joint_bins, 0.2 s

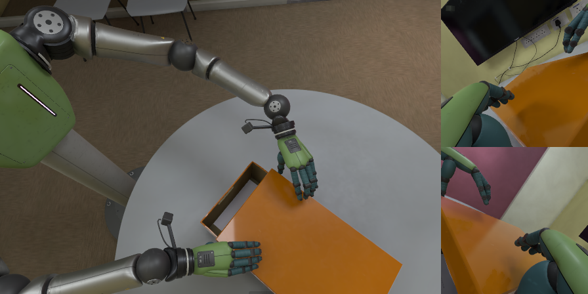R joints 57 19 -65 72 41 -24 22, 712 41 196, 36 37 -86, 71 49 51, 96, tips 15 -12 123, 21 106 124, 4 106 125, -13 107 122, -28 104 102. L joints 58 39 -53 52 118 -39 -58, 754 277 201, 32 -38 -87, -72 50 -48, 96, tips 15 12 123, 21 -105 124, 4 -106 126, -13 -107 122, -28 -103 103. Camera 749 7 918, -29 33 -90, 84 53 -8

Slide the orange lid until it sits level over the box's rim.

128 125 129 126 126 127 129 255 128 128 128 128 128 128 128 128 128 128 128 128 128 128 128 126 128 128 133 126 133 131 255 128 128 128 128 128 128 128 128 128 128 128 128 128 128 128
